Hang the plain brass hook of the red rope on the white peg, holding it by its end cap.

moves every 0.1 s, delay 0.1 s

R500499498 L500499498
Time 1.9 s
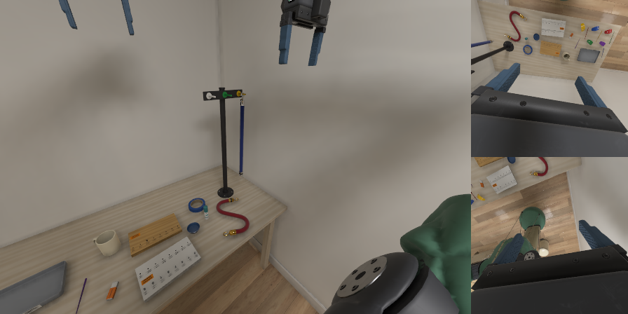C527 R541493371500600500584500555110e642473303 L415474381500600500416500445110e399448258

L501502499500498500500
L503506499500496500500
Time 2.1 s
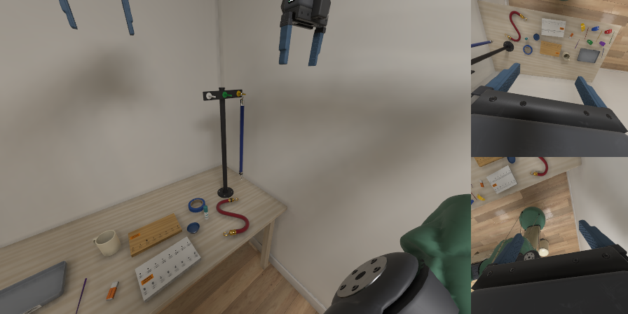C527 R541494371500600500584500555110e642473303 L415474381500600500417500445110e399448258

L506513499500491501500
L510520499500486501500e500506511
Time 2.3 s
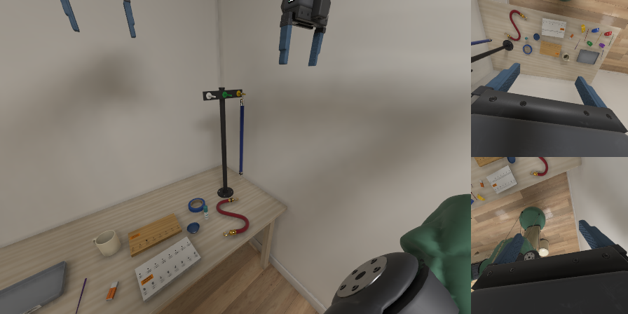C527 R541494371500600500584500555110e642473303 L416476381500600500419500442110e399448257

L513526500499482501500e498508513
L513529502499481501500
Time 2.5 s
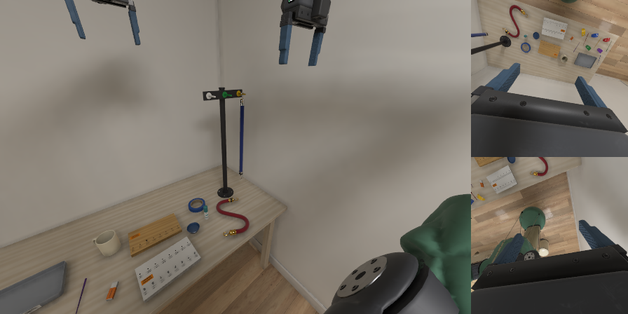C527 R541493371500600500584500555110e642473303 L418481382499600499426499433110e399448257

L514529502500481502500e504506514
L515530502500480502500e500509514
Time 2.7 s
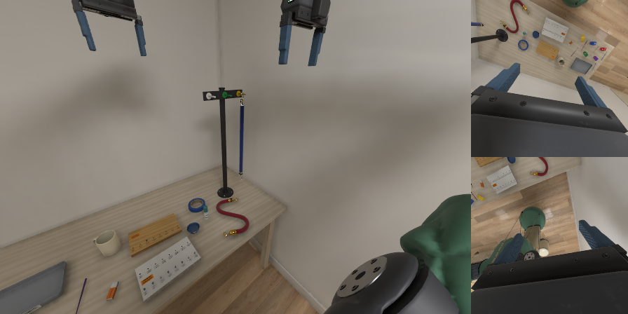C527 R541494371500600500584500555110e642473303 L422489383498600498438497421110e399449259

R500498498 L515530501500480502500e501508515
L514529501500480501500e499510517
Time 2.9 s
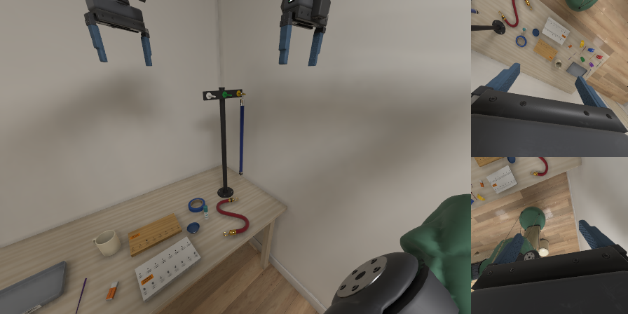C527 R541494371500600500584500555110e642473303 L424494383497600498448496415110e399450259

L514529501500481501500e500510517
L513529501500481502500e506508516
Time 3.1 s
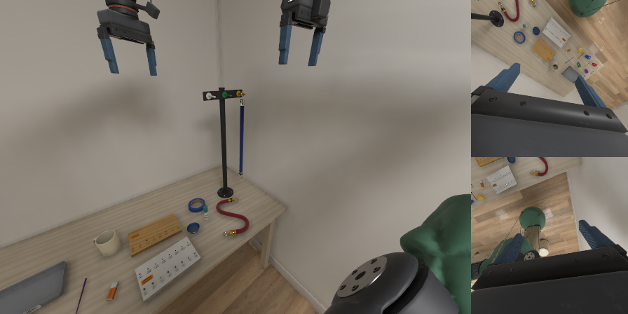C527 R541494371500600500584500555110e642473303 L428502384496600497463496407110e398451262

L514529501501480502500e507508517
L515529501501480502500e502512519
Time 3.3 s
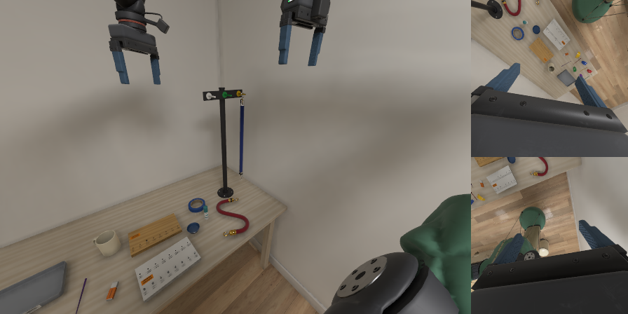C527 R541494371500600500584500555110e642473303 L430507385495600496474495404110e399451263

L515530502501481501500e505510519
L514531502500481502500
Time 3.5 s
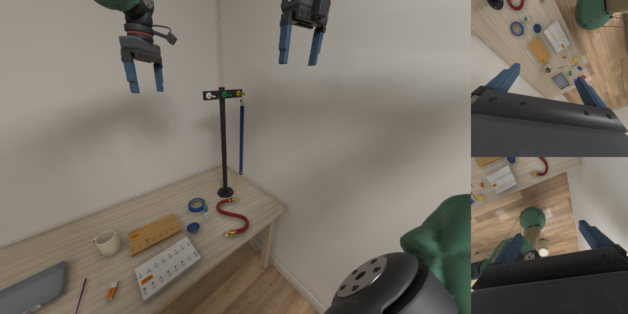C527 R541493371500600500584500555110e642473303 L433513385494600496488496401110e399452264

L514529501501481502500
L515530501501480502500e507511520
